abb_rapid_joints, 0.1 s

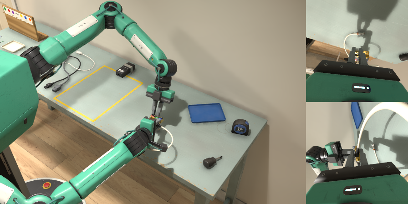R joints 61 -8 -73 69 -86 35 -133, 552 367 912, -4 94 -33, 5 -33 -94, 17. L joints -50 107 35 102 -56 65 -75, 513 428 896, -2 -42 -91, 100 2 -4, 11. Torso joints 571. Camera 991 -479 1836, -36 67 -65, 88 47 -1
T_ROB_R: MoveAbsJ [61.0,-8.5,-72.5,68.7,-86.5,34.8,-133.1], vmax, fine, tool0;
T_ROB_R: g_MoveTo 17.0;
T_ROB_L: MoveAbsJ [-50.0,107.3,34.7,101.8,-56.4,65.3,-75.4], vmax, fine, tool0;
T_ROB_L: g_MoveTo 10.8;
Set_torso [571.0];

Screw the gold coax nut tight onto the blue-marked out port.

T_ROB_R: MoveAbsJ [60.6,-8.7,-71.7,68.7,-86.9,35.5,-159.7], vmax, fine, tool0;
T_ROB_R: g_MoveTo 0.0;
T_ROB_L: MoveAbsJ [-50.0,107.3,34.7,101.8,-56.3,65.3,-75.5], vmax, fine, tool0;
T_ROB_L: g_MoveTo 0.3;
